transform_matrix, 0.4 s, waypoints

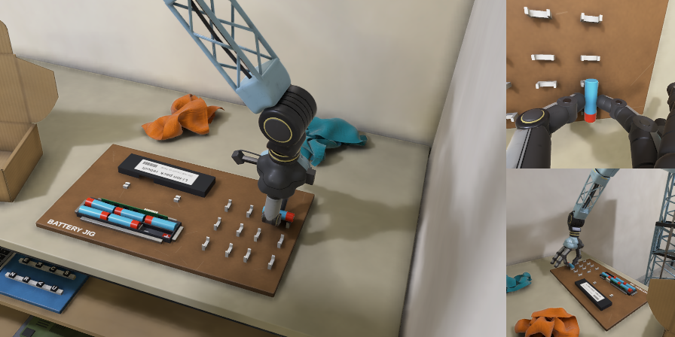R 621 -393 46, 20 3 -98, 97 -14 19, 14, tips 0 -19 176, 30 113 166, 0 18 178, -30 112 166. Camera -275 -498 839, 78 14 -61, 21 -98 4
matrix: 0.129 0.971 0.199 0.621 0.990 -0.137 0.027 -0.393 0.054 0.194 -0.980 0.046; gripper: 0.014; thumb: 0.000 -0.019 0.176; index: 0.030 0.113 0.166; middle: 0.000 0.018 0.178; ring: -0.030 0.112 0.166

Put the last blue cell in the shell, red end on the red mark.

matrix: 0.124 0.971 0.207 0.612 0.992 -0.127 0.001 -0.372 0.028 0.205 -0.978 0.090; gripper: 0.000; thumb: 0.000 -0.011 0.172; index: 0.030 0.100 0.174; middle: 0.000 0.005 0.173; ring: -0.030 0.099 0.175
